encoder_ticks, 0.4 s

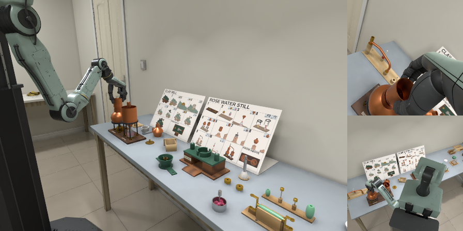R joints -71 13 122 -7 -98 8, 253 494 226, 0 0 -100, 50 87 0, 49, tips 20 22 149, 31 90 150, 8 90 150, -13 52 68. Torso joints 674. Base. Camera 740 -779 486, -9 96 -27, 100 9 -1
1238,2198,3434,1972,928,2138,49,20,22,149,31,90,150,8,90,150,-13,52,68,674,0,0,2048

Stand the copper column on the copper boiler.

1239,2189,3425,1973,946,2140,34,22,43,145,30,79,149,8,80,147,-13,51,68,674,0,0,2048
